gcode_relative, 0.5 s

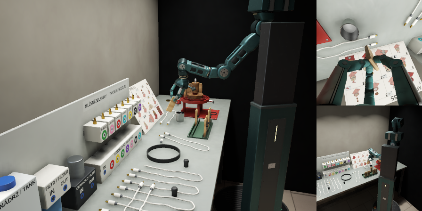R 235 505 168, 2 45 -89, -39 83 41, 6, tips 0 -7 147, 17 10 152, -6 4 150. Base. Camera -1422 967 637, 94 -20 -29, -21 -98 -1

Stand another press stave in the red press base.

G91 G1 X69.2 Y-39.7 Z46.1 A-15.7 B-4.3 C37.2 S2.4
